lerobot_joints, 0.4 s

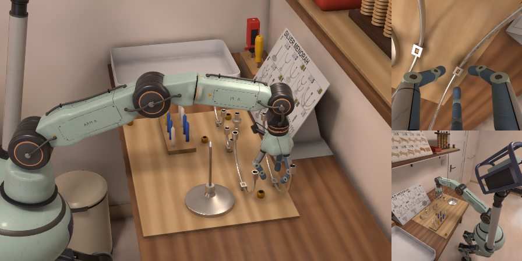R joints 15 49 39 3 81 -11, 635 -167 53, 0 0 -100, 100 -6 0, 50, tips 0 -33 147, 29 17 147, -28 17 146. Torso joints 143. Base. Camera 27 -1601 1201, 21 81 -54, 97 -25 0
{"j1.pos": 14.8, "j2.pos": 49.2, "j3.pos": 38.6, "j4.pos": 2.9, "j5.pos": 80.7, "j6.pos": -11.3, "grip.pos": 35, "thumb_x.pos": 0.0, "thumb_y.pos": -33.2, "thumb_z.pos": 146.9, "index_x.pos": 28.7, "index_y.pos": 16.9, "index_z.pos": 146.6, "middle_x.pos": -28.1, "middle_y.pos": 16.7, "middle_z.pos": 146.4, "t1.pos": 142.7, "forward.pos": 0.0, "left.pos": 0.0, "turn_left.pos": 0.0}

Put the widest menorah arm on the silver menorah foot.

{"j1.pos": 14.6, "j2.pos": 49.7, "j3.pos": 38.3, "j4.pos": 2.8, "j5.pos": 80.6, "j6.pos": -11.1, "grip.pos": 36, "thumb_x.pos": 0.0, "thumb_y.pos": -33.2, "thumb_z.pos": 146.5, "index_x.pos": 29.3, "index_y.pos": 16.8, "index_z.pos": 146.4, "middle_x.pos": -28.3, "middle_y.pos": 17.0, "middle_z.pos": 146.4, "t1.pos": 142.7, "forward.pos": 0.0, "left.pos": 0.0, "turn_left.pos": 0.0}
